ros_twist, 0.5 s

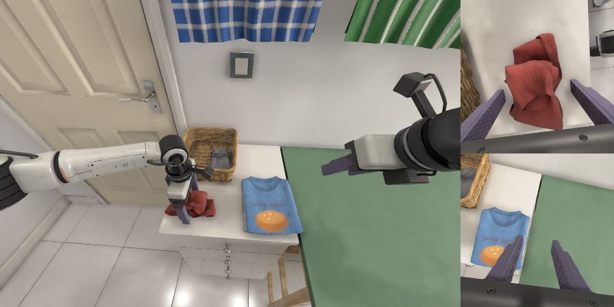R 401 -255 1042, 50 0 -87, 0 -100 0, 51. L 448 138 801, 0 0 -100, -100 8 0, 116. Base. Head 0 45. Camera 151 0 1344, 71 0 -71, 0 -100 0

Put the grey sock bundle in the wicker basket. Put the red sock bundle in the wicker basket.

right_twist: {linear: {x: 0.000, y: 0.000, z: 0.000}, angular: {x: 0.00, y: 0.00, z: 0.00}}
right_gripper: {position: 0.051}
left_twist: {linear: {x: 0.000, y: 0.000, z: 0.018}, angular: {x: 0.00, y: 0.00, z: 0.00}}
left_gripper: {position: 0.116}
cmd_vel: {linear: {x: 0.000, y: 0.000}, angular: {z: 0.000}}
head: {pan: 0.00, tilt: 0.00}
